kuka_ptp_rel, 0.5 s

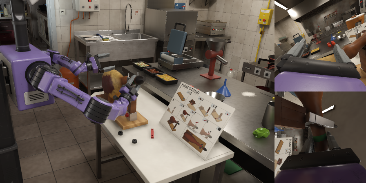R joints 58 68 91 109 -107 67 13, 584 -231 304, 79 35 51, -61 35 71, 44. L joints 73 35 92 124 -51 88 30, 551 4 364, 96 -24 15, -11 -81 -58, 94. Torso joints 792. Base. Camera -223 -1269 774, 57 73 -38, 80 -60 4

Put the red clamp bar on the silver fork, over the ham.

R: PTP_REL {A1 -0.41, A2 0.24, A3 -0.37, A4 0.00, A5 -0.75, A6 0.81, A7 0.16}
R: GRIP(68.1)
L: PTP_REL {A1 -0.01, A2 0.05, A3 0.02, A4 -0.08, A5 0.08, A6 -0.15, A7 0.12}
